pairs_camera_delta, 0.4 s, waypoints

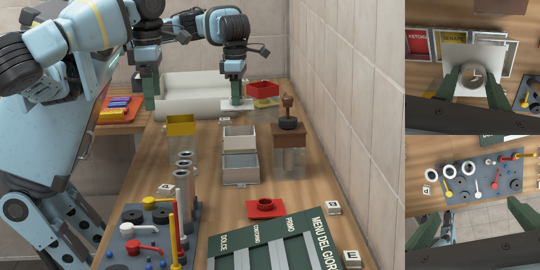R -111 -84 1270, 6 94 33, -2 33 -94, 110. L 100 -105 1659, 6 94 33, -21 33 -92, 42. Base. Camera 684, -6 -94 -33

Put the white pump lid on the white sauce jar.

R: position x=+0 y=+0 z=+0 | L: position x=+2 y=+22 z=-13 rotation rx=+0.1 ry=+0.6 rz=+0.2 grip=-10 | base forward=+0 left=+0 turn_left=+0.0
